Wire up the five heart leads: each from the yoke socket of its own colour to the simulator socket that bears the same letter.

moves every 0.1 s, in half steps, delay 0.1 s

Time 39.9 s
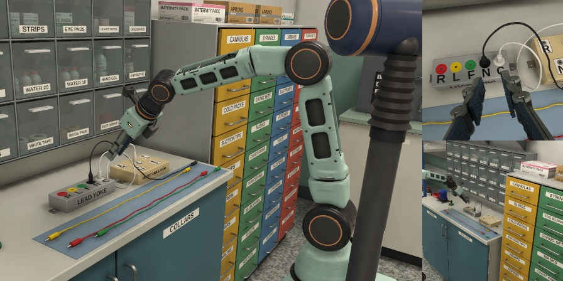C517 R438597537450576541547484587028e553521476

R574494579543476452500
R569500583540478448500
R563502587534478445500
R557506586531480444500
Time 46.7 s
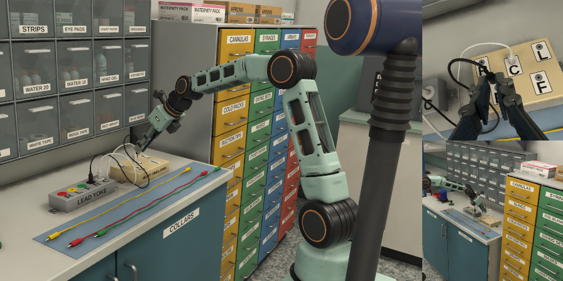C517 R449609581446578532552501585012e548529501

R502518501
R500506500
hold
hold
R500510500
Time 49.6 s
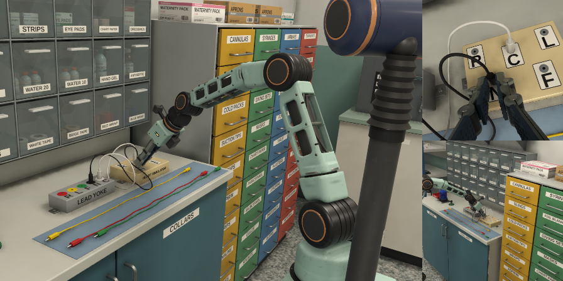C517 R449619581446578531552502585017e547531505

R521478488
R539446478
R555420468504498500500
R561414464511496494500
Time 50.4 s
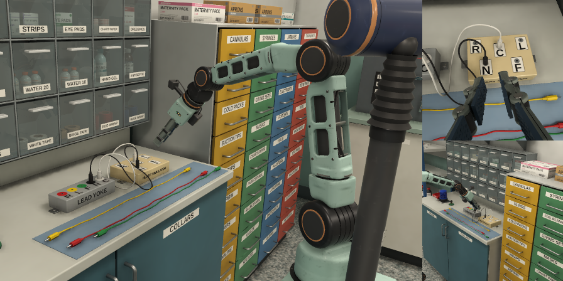C517 R468595571452576544540475588026e561521483

R560482519541476455500
R562494529538478452505
R560504533534478447500
R555508533530480446500
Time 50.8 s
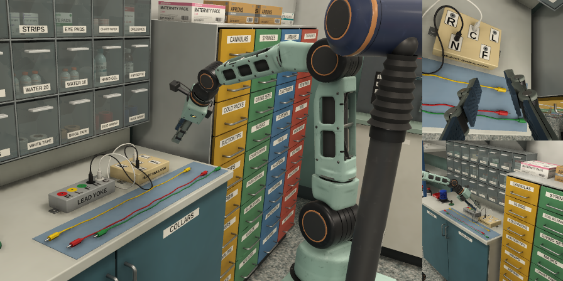C517 R481591576469574560510440579038e565519475

R556512535526482444500
R554514536521482441500
R549520536515482441500
R546524535509482438500
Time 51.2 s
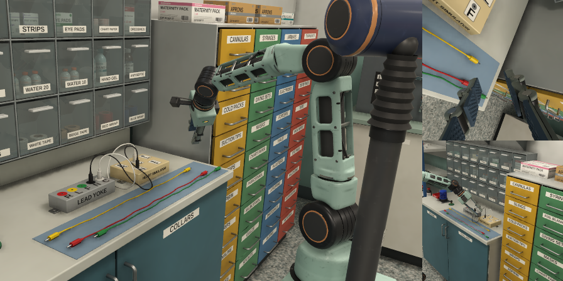C517 R493594584490571570469431566038e563520478

R543530536505484438500
R538538536500484438500
R532544535496484438500e460524561
R526546534491486438500
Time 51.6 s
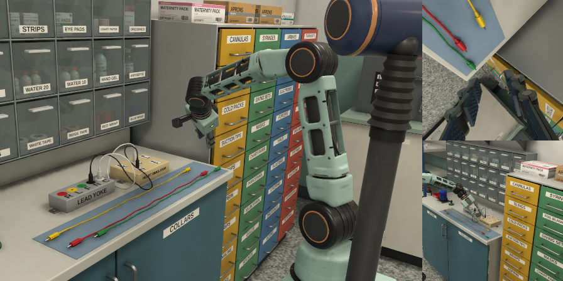C517 R502601592514568572433453558038e556522486

R523546535485488442500
R518546533484488450500
R519550531487492463500
R518548528490494475500
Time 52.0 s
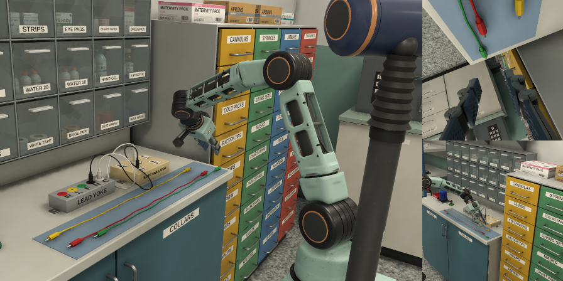C517 R507611599535565567416491553039e546530500

R514538522495496487500
R511526514
R506514505
hold
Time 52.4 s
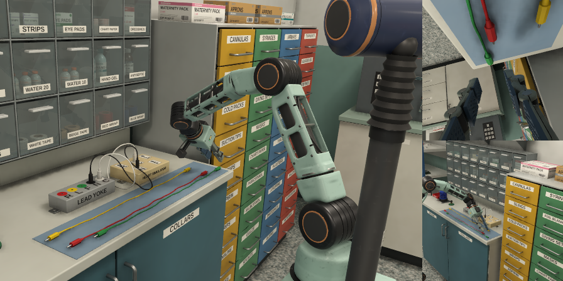C517 R510619603540564565414501552038e541534507

hold
hold
R504510511499502502490
R509522518499502502483
R513532519
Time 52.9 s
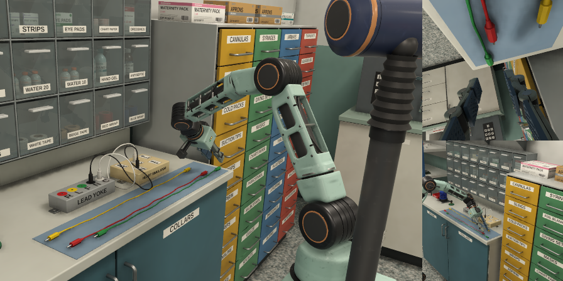C517 R510619604540564566414500552038e541535508

R508534515
R505530509500500500500
R503526504
R501518503
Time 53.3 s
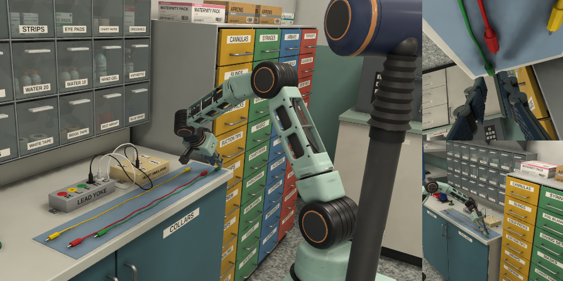C517 R512627608540565565415500553021e540537511

R499510502
R500506500
hold
hold
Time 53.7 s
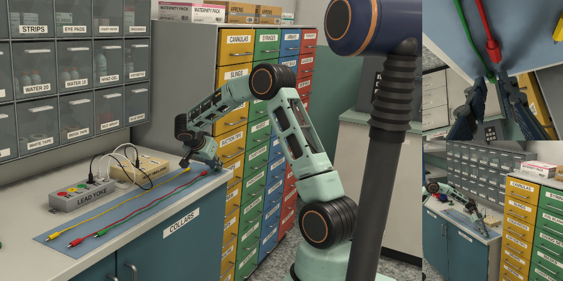C517 R512629608540565565415500553021e539538512

R500500500500500500479
hold
hold
hold
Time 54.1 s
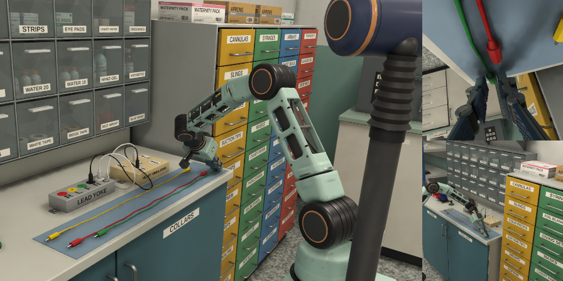C517 R512629608540565565415500553013e539538512

hold
hold
hold
hold
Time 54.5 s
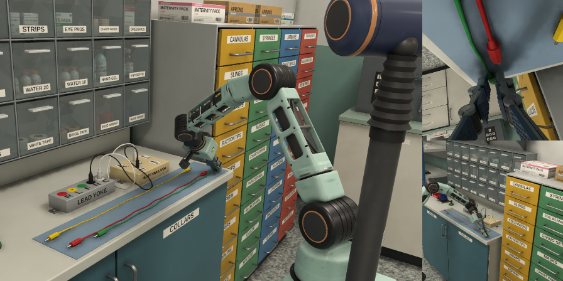C517 R512629608540565565415500553011e539538512

R496462498504502506500
R492424498508504517500
R486414493513508537500
R480426495519514553500
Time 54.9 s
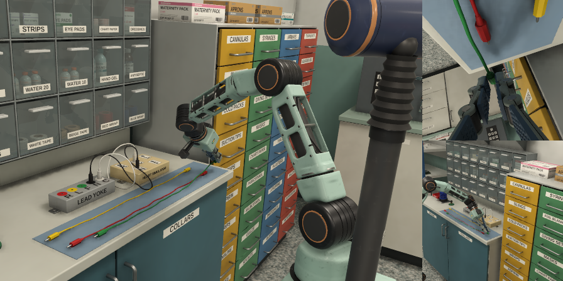C517 R511619608535566567417489554011e542535508

R475436493518516561500
R467442491514516564500
R460446490507516565500
R455450492503516565500
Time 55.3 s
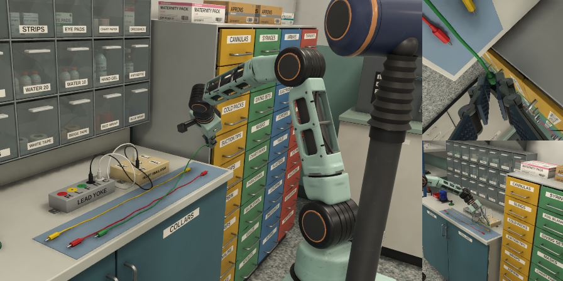C517 R506607606515568572435452559011e552527497

R451456492496518565500
R447460491491518566500
R444466492486518562500
R440470492480518561500
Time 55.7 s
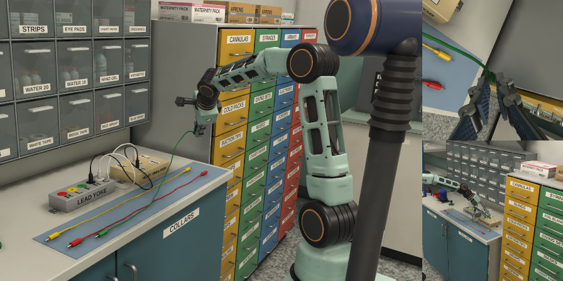C517 R495597604490571570474430567011e558523491

R435474492474520561500
R435478492469520556500
R432484490465522552500
R430492489459522549500
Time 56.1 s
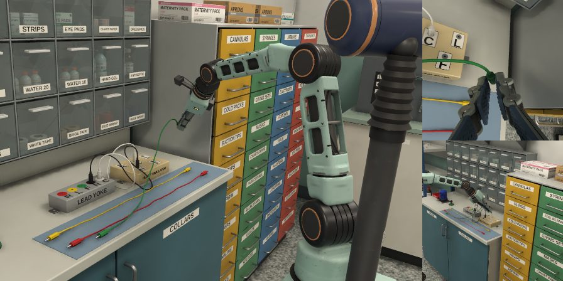C517 R480590601465573558520445581011e559524494

R427504490455522545500e497520554
R432518490454522540500
R443548493458520533500
R459574494465516523500
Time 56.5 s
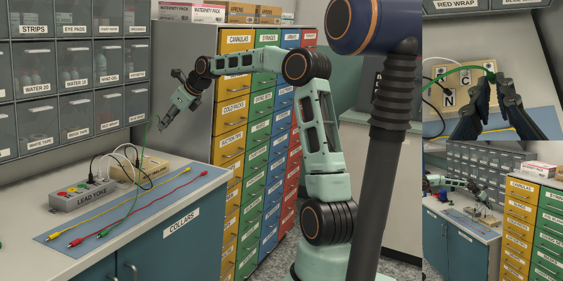C517 R464593599449576540547485587011e558528504

R478582496481510513500
R493572497
R499552497
R500536500
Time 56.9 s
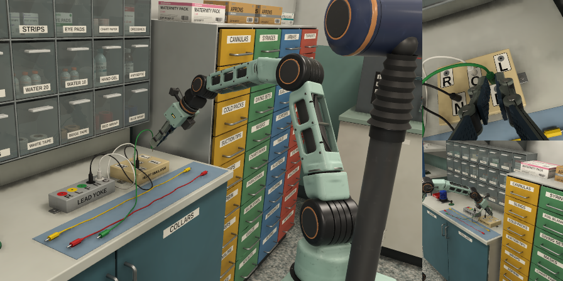C517 R460609598445576534553500585011e556533512

R500518500
hold
hold
R500510500
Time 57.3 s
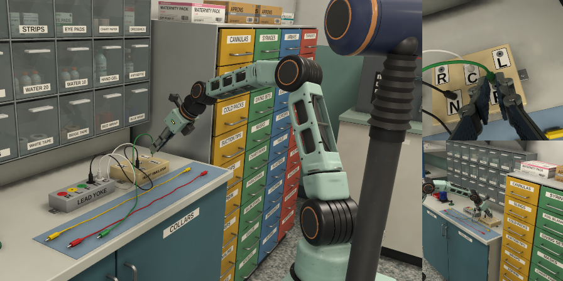C517 R460612598445576534552500585011e555533513

R501520498
R501522498499500502500
R500514500
R500514500
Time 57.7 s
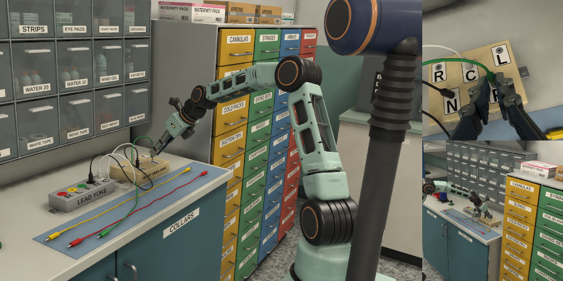C517 R460616598445576534553501585011e556534514

R500514500
hold
hold
hold
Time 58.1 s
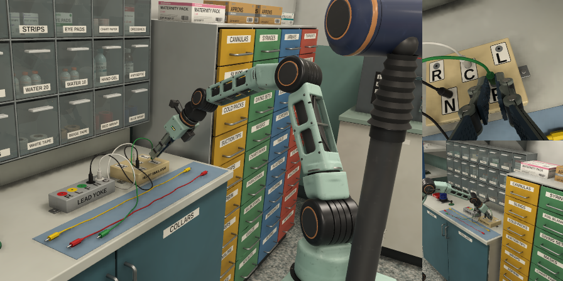C517 R460617598444576534552501585011e556534515

R501518498500500500500
R501528498502500501500
R501534498501500503500
R501540498
R500538500496498498500
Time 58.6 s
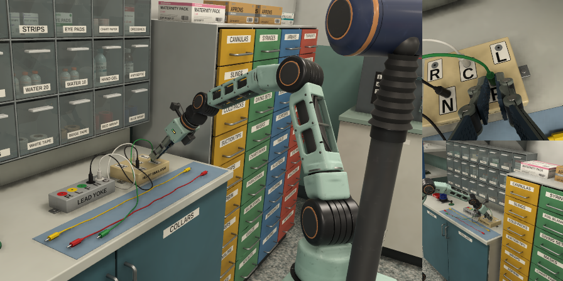C517 R460620598442573536553500585011e557535516

hold
R500522500493500492500
R500510500492500489500
R500502500
